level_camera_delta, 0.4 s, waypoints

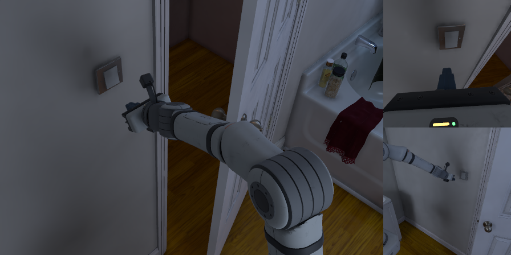R -118 780 825, -51 50 70, 77 -9 63, 0. Camera 2016, 3 72 70, 100 -5 0

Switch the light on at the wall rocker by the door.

R481523569499487514501
